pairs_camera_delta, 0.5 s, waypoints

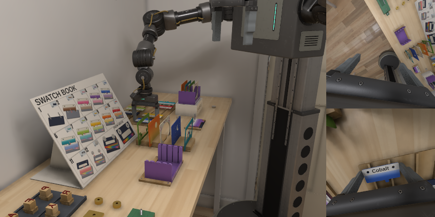R -82 51 1398, 0 95 31, -94 -10 31, 100. L 166 -172 728, 0 95 30, -44 -27 86, 110. Base. Camera 494, 0 -95 -30

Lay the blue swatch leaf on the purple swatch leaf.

R: position x=+19 y=-20 z=-7 rotation rx=+0.1 ry=+4.1 rz=+1.2 grip=-3 | L: position x=+0 y=+0 z=+0 | base forward=+0 left=+0 turn_left=+0.0
